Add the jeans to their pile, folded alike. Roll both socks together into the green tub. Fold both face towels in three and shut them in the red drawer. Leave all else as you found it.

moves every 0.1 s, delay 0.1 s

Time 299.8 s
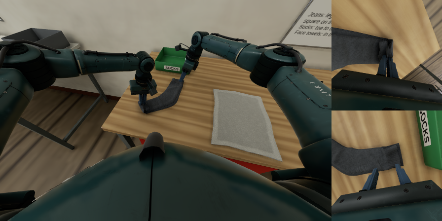C552 R523603391474596508530500595048e573543320 L470609349479597492409477466005e424536310 E495552

L507505503496500511500
L506504503497500510500
L504502501498500506500
hold
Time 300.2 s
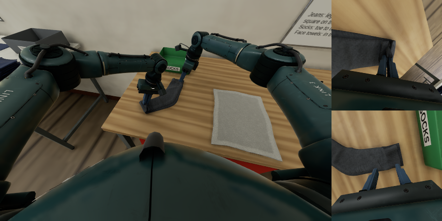C552 R523603391474596508530500595048e573543320 L474611350464592486414461468005e438538312 E495552

hold
hold
hold
L505503503
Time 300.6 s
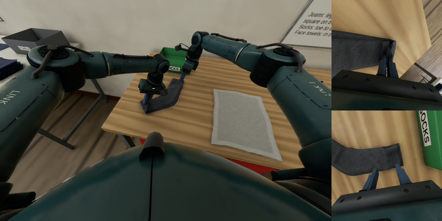C552 R523603391474596508530500595048e573543320 L474611350462591486414460468005e439539312 E495552

L510505504501500499510
L512504504502500494500e500499501
L510501503504500488519e484496499
L508500503506500485500e475494498
